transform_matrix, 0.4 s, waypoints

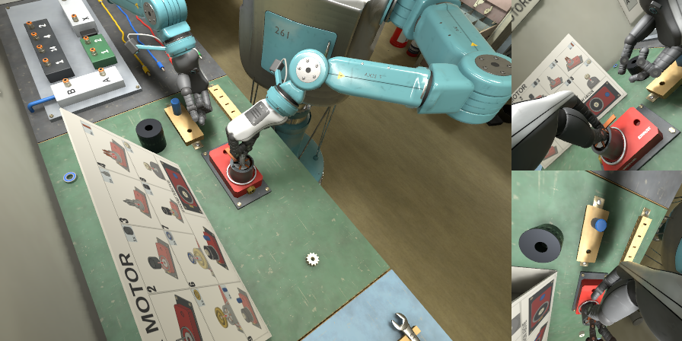R 497 -100 113, 74 57 -36, -53 17 -83, 3, tips 15 33 124, 16 60 125, 6 43 74. L 528 19 94, 9 -5 -99, -83 55 -11, 0, tips 15 -40 125, 16 -53 126, 7 -45 63. Base. Camera 879 171 621, -52 -17 -84, -42 91 8
right matrix: 0.415 -0.532 0.738 0.497 -0.803 0.168 0.572 -0.100 -0.428 -0.830 -0.358 0.113; gripper: 0.003; thumb: 0.015 0.033 0.124; index: 0.016 0.060 0.125; middle: 0.006 0.043 0.074
left matrix: -0.551 -0.829 0.095 0.528 -0.834 0.549 -0.054 0.019 -0.007 -0.108 -0.994 0.094; gripper: 0.000; thumb: 0.015 -0.040 0.125; index: 0.016 -0.053 0.126; middle: 0.007 -0.045 0.063
base: 0.000 0.000 0.000

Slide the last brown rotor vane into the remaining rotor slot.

right matrix: 0.740 -0.316 0.594 0.498 -0.639 -0.050 0.768 -0.067 -0.212 -0.948 -0.239 0.096; gripper: 0.006; thumb: 0.015 0.031 0.125; index: 0.016 0.062 0.126; middle: 0.006 0.043 0.075
left matrix: -0.551 -0.829 0.094 0.528 -0.834 0.549 -0.053 0.019 -0.008 -0.108 -0.994 0.094; thumb: 0.017 -0.050 0.121; index: 0.018 -0.043 0.122; middle: 0.007 -0.044 0.063
